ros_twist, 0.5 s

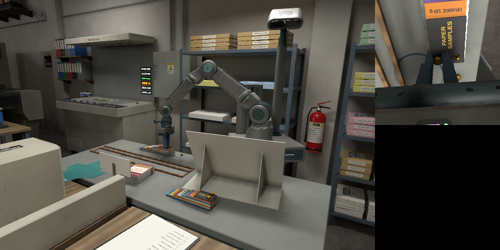R -131 -519 68, 0 0 -100, -81 58 0, 14. Base. Camera 1346 -495 539, -97 7 -23, 7 100 1

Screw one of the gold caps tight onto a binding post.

twist: {linear: {x: 0.001, y: 0.000, z: 0.000}, angular: {x: 0.00, y: -0.01, z: -2.01}}
gripper: {position: 0.000}
cmd_vel: {linear: {x: 0.000, y: 0.000}, angular: {z: 0.000}}
